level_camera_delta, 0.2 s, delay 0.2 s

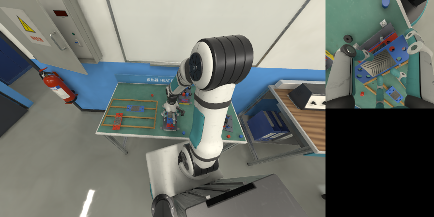R 60 711 453, 0 100 0, -100 0 7, 55, tips 0 -35 138, 90 -29 145, 20 29 139, -20 29 139, -89 -29 145. Base. Camera 828, 0 82 58, 100 0 0

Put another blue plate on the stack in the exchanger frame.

R498513499500500500485t500515491i500500500m499488495r501489496l499500500 B500500500
